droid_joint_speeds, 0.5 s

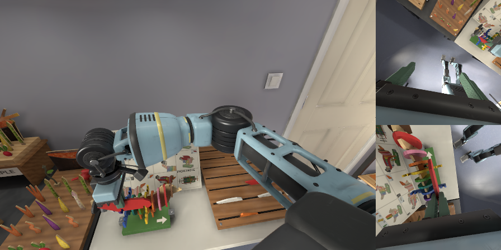R joints 106 11 -92 89 -91 88 8, 459 11 172, 0 0 -100, -94 33 0, 5. L joints 7 132 38 111 137 -94 41, 344 304 460, 0 0 -100, 0 -100 0, 110. Torso joints 477. Base. Head -28 32. Camera 143 -43 600, 74 -40 -53, -48 -88 0

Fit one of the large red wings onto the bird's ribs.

[-0.02, 0.00, -0.01, -0.01, -0.02, -0.01, -0.01, 1.00, 0.00, 0.00, 0.00, 0.00, 0.00, 0.00, 0.00, 0.00, 0.000, 0.000, 0.000, 0.000, 0.00, 0.00]
